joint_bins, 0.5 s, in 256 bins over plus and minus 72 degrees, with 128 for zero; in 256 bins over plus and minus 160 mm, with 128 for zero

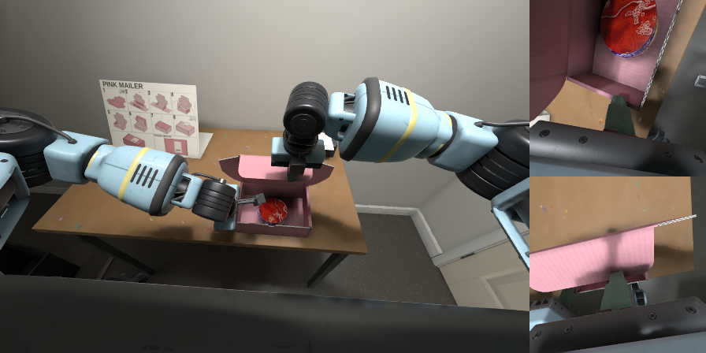R joints 106 21 -85 101 80 -93 80, 476 -47 998, 13 0 -99, -1 -100 -1, 0. L joints 110 31 -117 122 49 -71 13, 437 113 872, 42 -2 -91, -91 2 -42, 0. Torso joints 460. Base. Camera 156 5 1372, 64 4 -76, 6 -100 0

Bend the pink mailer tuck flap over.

140 130 136 124 141 121 120 93 134 133 133 132 139 127 125 93 128 128 128 128
